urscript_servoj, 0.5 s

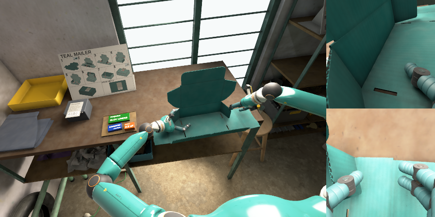R joints 109 77 -64 105 -97 66 -39, 626 -186 867, 45 26 -85, 15 -97 -21, 49, tips 0 -34 145, 12 33 146, -12 32 147. L joints 74 70 -43 100 -55 27 -158, 620 96 844, 41 -87 -29, -91 -34 -25, 67, tips 0 43 145, 12 -42 147, -12 -42 147. Torso joints 310. Base. Camera 31 228 1562, 69 -3 -72, -11 -99 -7
servoj([1.8986, 1.3511, -1.1238, 1.8336, -1.6848, 1.1483, -0.6871]) # right
rq_move(156) # right
set_thumb([0.000, -0.034, 0.145]) # right
set_index([0.012, 0.033, 0.146]) # right
set_middle([-0.012, 0.032, 0.147]) # right
servoj([1.2924, 1.2246, -0.7485, 1.7497, -0.9546, 0.4713, -2.7584]) # left
rq_move(119) # left
set_thumb([0.000, 0.043, 0.145]) # left
set_index([0.012, -0.042, 0.147]) # left
set_middle([-0.012, -0.042, 0.147]) # left
set_torso([0.310])
set_base([0.000, 0.000, 0.0000])

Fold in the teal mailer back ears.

servoj([2.0386, 1.1652, -1.2378, 1.9563, -1.9902, 1.3538, -0.3142]) # right
rq_move(154) # right
set_thumb([0.000, -0.034, 0.146]) # right
set_index([0.012, 0.033, 0.147]) # right
servoj([1.2947, 1.2220, -0.7767, 1.7518, -0.9904, 0.4491, -2.7566]) # left
rq_move(105) # left
set_thumb([0.000, 0.051, 0.146]) # left
set_index([0.012, -0.039, 0.146]) # left
set_middle([-0.012, -0.041, 0.147]) # left
set_torso([0.309])
set_base([0.000, 0.000, 0.0001])
